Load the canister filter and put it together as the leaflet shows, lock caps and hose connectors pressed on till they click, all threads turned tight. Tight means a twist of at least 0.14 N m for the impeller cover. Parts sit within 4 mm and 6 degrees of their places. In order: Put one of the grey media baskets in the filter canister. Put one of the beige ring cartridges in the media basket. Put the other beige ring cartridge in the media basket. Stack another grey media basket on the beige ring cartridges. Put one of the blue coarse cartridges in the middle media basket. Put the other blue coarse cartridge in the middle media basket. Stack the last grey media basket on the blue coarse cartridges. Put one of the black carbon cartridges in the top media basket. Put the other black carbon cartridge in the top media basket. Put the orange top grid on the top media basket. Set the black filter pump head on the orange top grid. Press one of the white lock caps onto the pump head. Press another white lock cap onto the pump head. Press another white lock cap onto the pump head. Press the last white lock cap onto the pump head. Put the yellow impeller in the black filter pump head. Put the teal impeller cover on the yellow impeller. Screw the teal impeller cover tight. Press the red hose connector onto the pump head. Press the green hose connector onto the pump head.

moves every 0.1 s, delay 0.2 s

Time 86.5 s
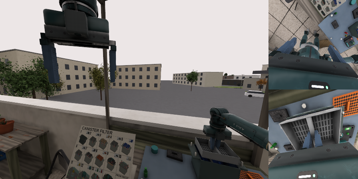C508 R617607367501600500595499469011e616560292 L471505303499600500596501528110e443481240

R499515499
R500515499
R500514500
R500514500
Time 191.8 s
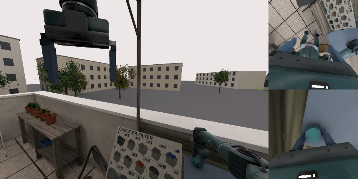C508 R609647383501600500502500400053e591574312 L471506303499600500596501528110e443481240

R500500500500500500490
R500500500500500500490
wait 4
R501489499500499500500
R503476497501496500500
R510464489501487500500
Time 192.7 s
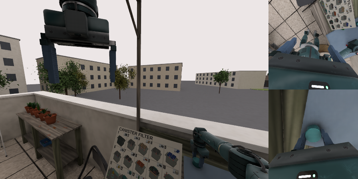C508 R609646383501600499503499400051e591574312 L471506303499600500596501528110e443481240

R518457480500478500500
R525455473499470500500
R529457468499464501500
R531459466500462501500
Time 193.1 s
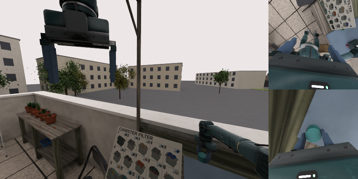C508 R614630377502600501527500404051e604567304 L471506303499600500596501528110e443481240

R531460466500462500500
R531460466500462500500
R531460466499461500500
R531461466499461500500
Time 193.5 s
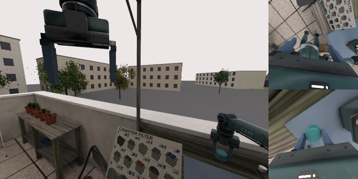C508 R628611362501600501576500435051e618559289 L471506303499600500596501528110e443481240

R531463466500460500500
R534471463500458500500
R536479461499456500500
R537485460500454500500
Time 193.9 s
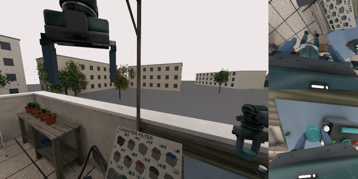C508 R642594346501600500599499490051e624554276 L471506303499600500596501528110e443481240

R537489460500454500500e507498472
R536494460500454499500e506501474
R534500463500456499500e504499476
R527510470499465500500
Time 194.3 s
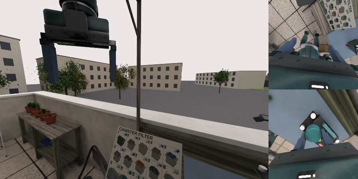C508 R658587328501600500583499555051e628552263 L471505303499600500596501528110e443481240

R519517480500476500500
R509513490500487500500
R503504497
hold
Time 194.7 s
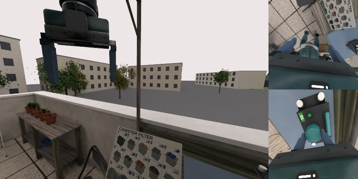C508 R668592316501600500549499587051e629551254 L471505303499600500596501528110e443482240

hold
R499505500
R499510500
R500512500
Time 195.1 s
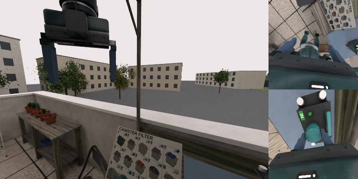C508 R669593316501600500548500588051e629551253 L471505303499600500596501528110e443481240

R500511501
R500509500
R500507500
R501504499
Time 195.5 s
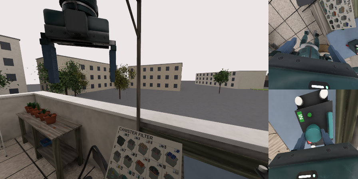C508 R668598316501600500548500588051e629551253 L471505303499600500596501528110e443481240

hold
R500500500
R498500500
R499500501
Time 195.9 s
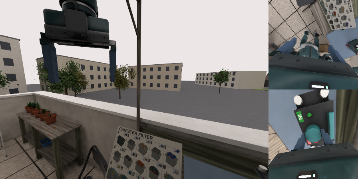C508 R669599316501600500548500588051e629551252 L471505303499600500596501528110e443481240

hold
R501501500
hold
R500502499
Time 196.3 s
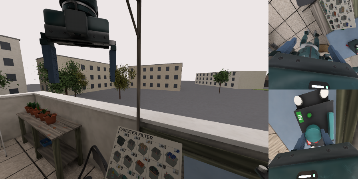C508 R668599316501600500548500588051e629551252 L471505303499600500596501528110e443481240

R500503500
R500505500
R499505500
R500503500
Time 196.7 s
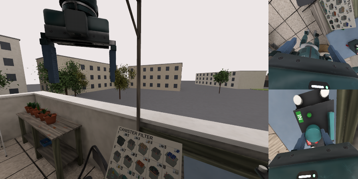C508 R669600316501600500548500588051e629551252 L471505303499600500596501528110e443481240

hold
hold
R500501501500523500507
R500501501500546500500e500502500
R500501501500553500500
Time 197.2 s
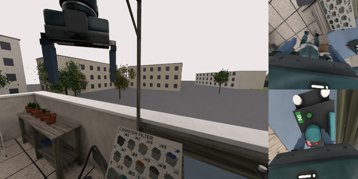C508 R669601316501600500548499588051e630551252 L471505303499600500596501528110e443481240

R501501500500553500500
R501501500500553500500e500502500
R501501500500554500500
R500501500500554500500
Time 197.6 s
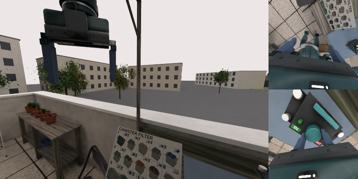C508 R669601316502600500595499532051e630551252 L471505303499600500596501528110e443482240

R500501500500553500500
R500501500500553500500e501502502
R500501500500554500500
R500501500500554500500
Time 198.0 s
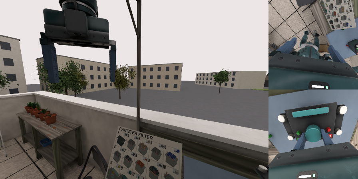C508 R669601316502600500588498452051e630551252 L471505303499600500596501528110e443482240

R500501500500553500500
R500501500500553500500e501502502
R500501500500554501500
R500501500500554500500
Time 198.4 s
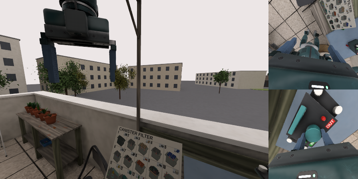C508 R669601316502600499525499403051e630551252 L471505303499600500596501528110e443482240

R500501500500553500500
R500501500500553500500e500504498
R500501500500554500500
R500501500500554500500
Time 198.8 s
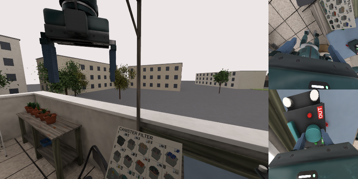C508 R669601316501600500446500416051e630551252 L471505303499600500596501528110e443482241

R500501500500553500500
R500501500500553500500
R500501500500550500500e500501499
R500501500500531500500
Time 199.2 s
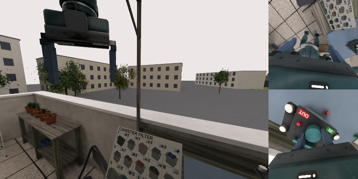C508 R669602316501600500402501482051e630552252 L471505303499600500596501528110e443482240

R500501501500511500500
hold
hold
R500501500500500500511
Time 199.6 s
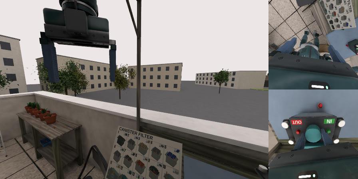C508 R669602316501600500405501530051e630552252 L471505303499600500596501528110e443482240

hold
hold
hold
hold
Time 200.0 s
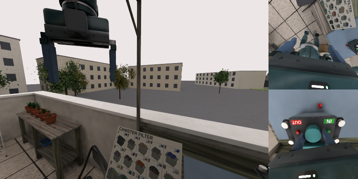C508 R668602316501600500405501530062e629552252 L471505303499600500596501528110e443482240

hold
R500500501500477500500
R500500501500454500500
R500500500500446500500e501502502
R500500500500446500500
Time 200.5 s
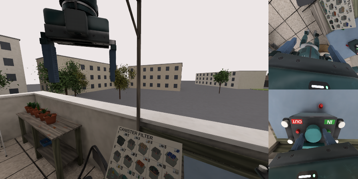C508 R669602316501600500401501516062e629552252 L471505303499600500596501528110e443482240

R500500500500446500500
R500500500500446500500
R501500500500446500500e500503500
R501500500500446500500
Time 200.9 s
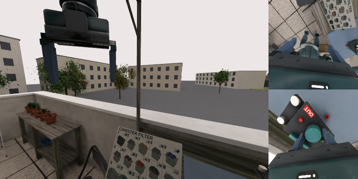C508 R668602316501600499421500438062e629552252 L471505303499600500596501528110e443482240

R500500501500446500500
R500500500500446500500
R499500500501446500500
R500500500500446500500e499502497
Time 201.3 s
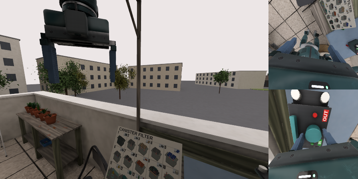C508 R669602316501600499492499400062e629552253 L471505303499600500596501528110e443481240

R500500500500446500500
R500500500500446500500
R500500500500446500500
R500500500500446500500e500502499
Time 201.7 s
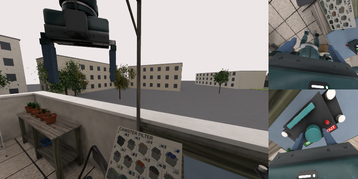C508 R669602316501600499568499427062e629552252 L471505303499600500596501528110e443482240

R500500500500446500500
R500500500500446500500
R500500500500446500500
R500500500500446500500e500503499
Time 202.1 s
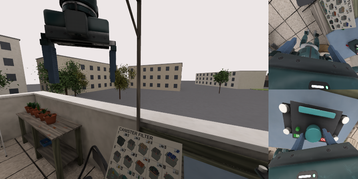C508 R669602316502600499600498501062e630552252 L471506303499600500596501528110e443481240

R500500500500446500500
R500500500500449500500
R500500500500468500500
hold
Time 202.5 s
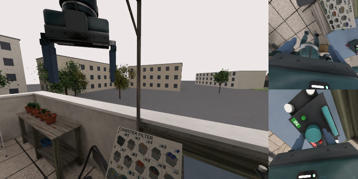C508 R669602316502600500567499574062e630552252 L471505303499600500596501528110e443481240

hold
hold
R500500500500500500497
hold
R500500500500500500497
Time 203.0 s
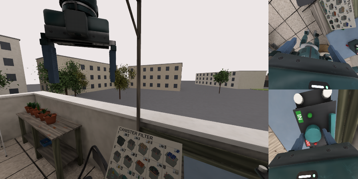C508 R669602316502600500544499590062e630552252 L471505303499600500596501528110e443481240

R500500500500500500497
hold
R500500500500500500497
hold
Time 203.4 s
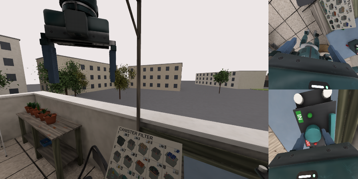C508 R669602316502600500543499590056e630552252 L471505303499600500596501528110e443481240

R500500500500500500497
hold
R500500500500500500497
hold
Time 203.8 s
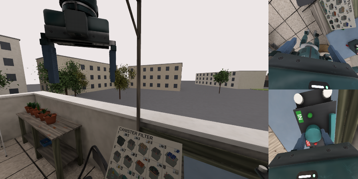C508 R669602316502600500543499590051e630552252 L471505303499600500596501528110e443481240

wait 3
R500501500500523500500
R501502500500546500500e500503500
R501502500500554500500
R500502500500554500500
R500502500500554500500
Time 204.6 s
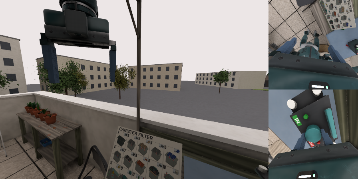C508 R669602316502600500571499570051e630552252 L471505303499600500596501528110e443481240

R500502500500554500500
R500502500500554500500e500501500
R500502500500554500500
R500502500500555500500e500504499
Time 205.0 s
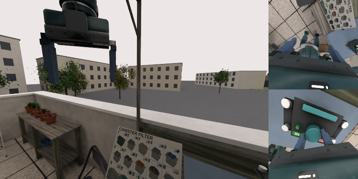C508 R669602316502600500600498495051e630551252 L471505303499600500596501528110e443481240

R500502500500555500500
R500502500500554500500
R500502500500554500500
R500502500500554500500
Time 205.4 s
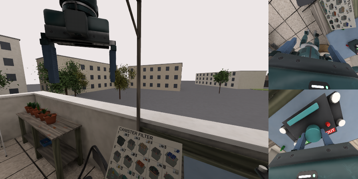C508 R669602316502600499563498423051e630552252 L471505303499600500596501528110e443482240

R500502500500554500500e500502499
R500502500500554500500
R500502500500554500500
R500502500500554500500
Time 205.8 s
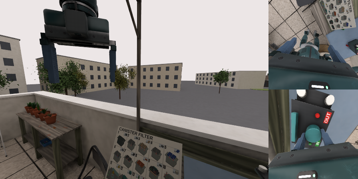C508 R669602316501600499486499401051e630552252 L471505303499600500596501528110e443481240

R500502500500555500500e500502499
R500502500500555500500
R500502501500554500500
R500502501500554500500e500501499
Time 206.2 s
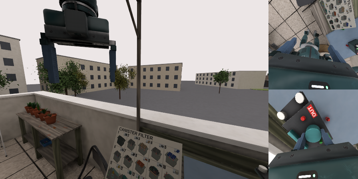C508 R669602316501600499417501444051e630552252 L471505303499600500596501528110e443481240

R500502501500550500500
R500501501500531500500
R500501501500511500500
hold
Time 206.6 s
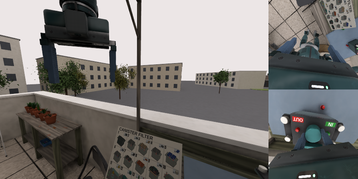C508 R669603316501600500402501520051e630552252 L471506303499600500596501528110e443481240

hold
R500501500500499500511
hold
hold
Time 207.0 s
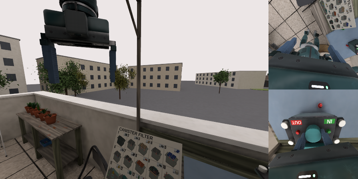C508 R669603316501600500405501530051e630552252 L471506303499600500596501528110e443481240

hold
hold
hold
hold
R500500500500477500500
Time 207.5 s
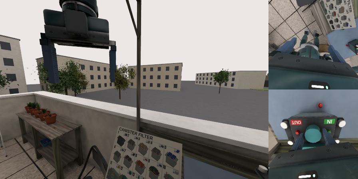C508 R669603316501600500404501529062e630552252 L471506303499600500596501528110e443481240

R500500500500454500500
R500500500500447500500e500503500
R500500500500446500500
R500500500500446500500
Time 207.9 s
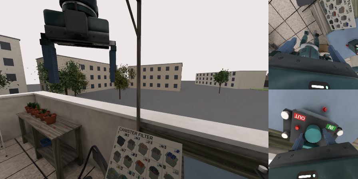C508 R669603316501600499401501485062e629552252 L471505303499600500596501528110e443481240

R500500500500446500500
R500500500500446500500e500502499
R500500500500446500500
R500500501500446500500
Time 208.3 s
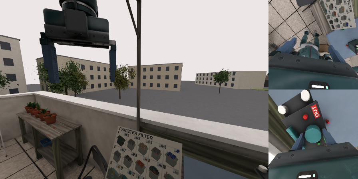C508 R669603316501600499444500417062e630552252 L471505303499600500596501528110e443482240

R500500500500447500500
R500500500500447500500e500501499
R501500500501446500500
R501500500500446500500
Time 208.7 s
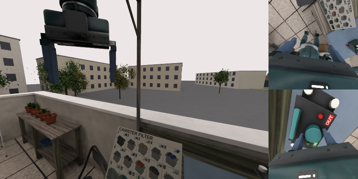C508 R669603316502600499523499403062e630552252 L471506303499600500596501528110e443481240

R500500500500446500500
R499500501500446500500e500503499
R500500500500446500500
R500500500500446500500
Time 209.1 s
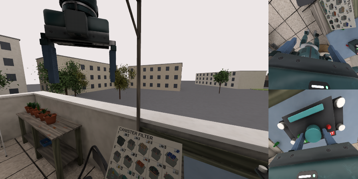C508 R669603316502600500587498451062e630552252 L471505303499600500596501528110e443481240

R500500500500446500500
R500500500500446500500e500503499
R500500500500450500500
R500500500500469500500
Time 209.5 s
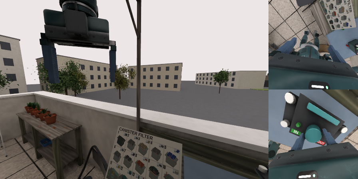C508 R669603316502600500595498531062e630552252 L471506303499600500596501528110e443481240

hold
R500500500
hold
R500500500500500500497
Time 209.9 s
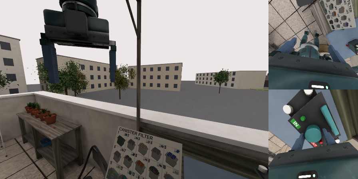C508 R669603316502600500577499564062e630552252 L471505303499600500596501528110e443481240

hold
R500500500500500500497
hold
R500500500500500500497
hold
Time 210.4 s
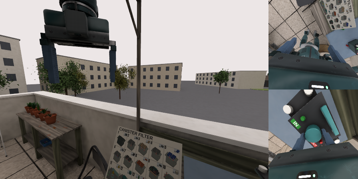C508 R669603316502600500577499564056e630552252 L471505303499600500596501528110e443481240

R500500500500500500497
hold
R500500500500500500497
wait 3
R500501500500523500500
R500502500500546500500
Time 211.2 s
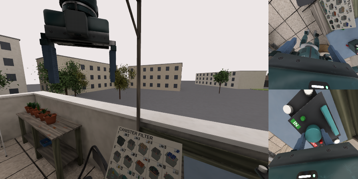C508 R669603316502600500577499564051e630552252 L471505303499600500596501528110e443481240

R500502500500553500500
R500502500500554500500e500503499
R500502500500554500500
R500502500500554500500
